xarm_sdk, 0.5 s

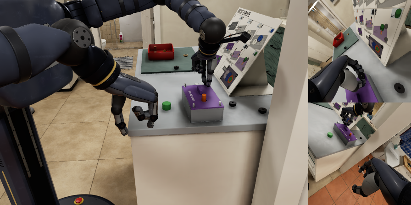R 452 -107 1006, 0 0 -100, 69 72 0, 27, tips 15 17 124, 15 75 125, 6 43 74, -10 41 66, -21 39 59. L 526 322 951, 0 0 -100, 36 -93 0, 20, tips 15 -27 124, 24 -62 126, 7 -62 125, -10 -41 66, -21 -39 60. Base. Camera 656 -509 1286, -34 83 -45, 93 36 -4
right.set_servo_cartesian([451.8, -106.9, 1005.8, 179.9, 0.1, 136.1])
right.set_gripper_position(237)
right.move_thumb(15.3, 17.5, 124.4)
right.move_index(15.2, 75.4, 125.2)
right.move_middle(6.5, 43.1, 73.7)
right.move_ring(-9.8, 40.6, 65.6)
right.move_little(-21.5, 39.3, 59.4)
left.set_servo_cartesian([525.7, 322.1, 950.6, -180.0, -0.1, 20.9])
left.set_gripper_position(175)
left.move_thumb(15.1, -27.3, 124.3)
left.move_index(24.0, -61.6, 125.7)
left.move_middle(6.6, -62.4, 125.4)
left.move_ring(-10.0, -40.7, 65.6)
left.move_little(-21.5, -39.2, 59.8)
base.move(0.0, 0.0, 0.0)

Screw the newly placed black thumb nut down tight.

right.set_servo_cartesian([451.5, -106.7, 1005.9, 179.9, 0.2, 136.1])
right.set_gripper_position(235)
right.move_thumb(15.2, 17.6, 124.4)
right.move_index(15.2, 75.2, 125.2)
right.move_middle(6.5, 43.4, 73.5)
right.move_little(-21.1, 38.5, 58.9)
left.set_servo_cartesian([524.5, 321.5, 950.1, -180.0, 0.1, -39.6])
left.set_gripper_position(1)
left.move_thumb(16.5, -48.8, 118.2)
left.move_index(22.1, -50.0, 121.5)
left.move_middle(5.4, -51.4, 121.0)
left.move_ring(-9.9, -40.6, 60.2)
left.move_little(-20.0, -39.3, 54.5)
